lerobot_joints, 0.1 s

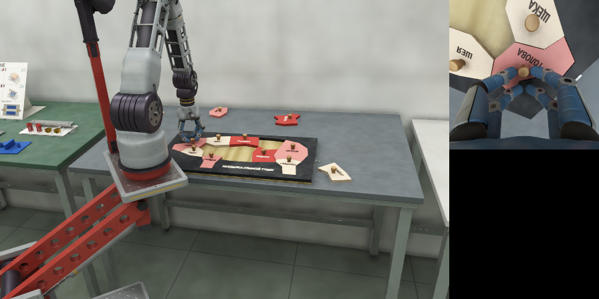R joints -47 30 137 3 13 -130, 521 277 41, 0 2 -100, -99 10 0, 21, tips 18 -19 146, 18 18 146, -18 10 146, -18 -10 146. Torso joints 443. Base. Camera 54 -1172 739, 35 82 -45, 91 -42 -6
{"j1.pos": -47.0, "j2.pos": 30.1, "j3.pos": 136.6, "j4.pos": 3.1, "j5.pos": 12.7, "j6.pos": -130.1, "grip.pos": 16, "thumb_x.pos": 17.9, "thumb_y.pos": -18.7, "thumb_z.pos": 145.7, "index_x.pos": 18.4, "index_y.pos": 18.0, "index_z.pos": 145.8, "middle_x.pos": -18.4, "middle_y.pos": 9.9, "middle_z.pos": 146.5, "ring_x.pos": -18.4, "ring_y.pos": -9.8, "ring_z.pos": 146.5, "t1.pos": 442.5, "forward.pos": 0.0, "left.pos": 0.0, "turn_left.pos": 0.0}

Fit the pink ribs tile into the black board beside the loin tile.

{"j1.pos": -47.1, "j2.pos": 29.0, "j3.pos": 136.7, "j4.pos": 2.9, "j5.pos": 13.6, "j6.pos": -129.9, "grip.pos": 24, "thumb_x.pos": 18.0, "thumb_y.pos": -24.7, "thumb_z.pos": 146.7, "index_x.pos": 18.4, "index_y.pos": 24.0, "index_z.pos": 146.8, "middle_x.pos": -18.4, "middle_y.pos": 22.9, "middle_z.pos": 146.5, "ring_x.pos": -18.4, "ring_y.pos": -22.8, "ring_z.pos": 146.5, "t1.pos": 442.6, "forward.pos": 0.1, "left.pos": 0.0, "turn_left.pos": 0.0}
